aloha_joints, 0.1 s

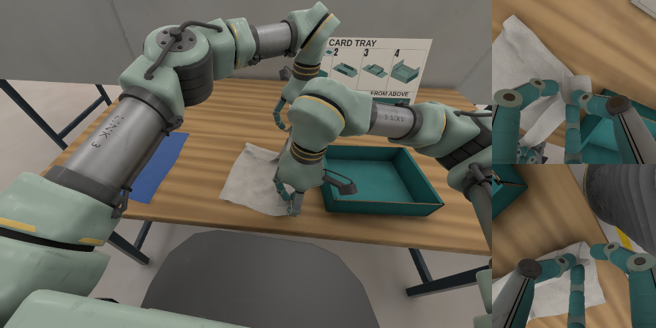R joints 87 23 -77 125 -130 126 117, 363 -58 875, 0 0 -100, -51 86 0, 16, tips 0 -6 145, 26 15 146, -7 9 146. L joints 103 -4 -99 52 -109 109 -9, 580 -56 919, 0 0 -100, 87 -49 0, 15, tips 0 5 144, 25 -15 146, -9 -7 145. Torso joints 245. Base. Head 9 49. Camera 104 11 1278, 65 10 -75, 15 -99 0
[1.803, -0.078, -1.732, 0.911, -1.896, 1.907, -0.155, 0.10, 0.000, 0.005, 0.144, 0.025, -0.015, 0.146, -0.009, -0.007, 0.145, 1.514, 0.395, -1.346, 2.181, -2.277, 2.205, 2.044, 0.11, 0.000, -0.006, 0.145, 0.026, 0.015, 0.146, -0.007, 0.009, 0.146, 0.245, 0.000, 0.000, 0.000, 0.149, 0.849]

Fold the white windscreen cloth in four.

[1.814, -0.068, -1.732, 0.923, -1.895, 1.913, -0.155, 0.00, 0.000, -0.002, 0.141, 0.026, -0.015, 0.147, -0.001, 0.000, 0.140, 1.525, 0.384, -1.339, 2.173, -2.268, 2.212, 2.045, 0.01, 0.000, 0.000, 0.142, 0.026, 0.016, 0.146, -0.001, 0.000, 0.141, 0.245, 0.000, 0.000, 0.000, 0.152, 0.850]
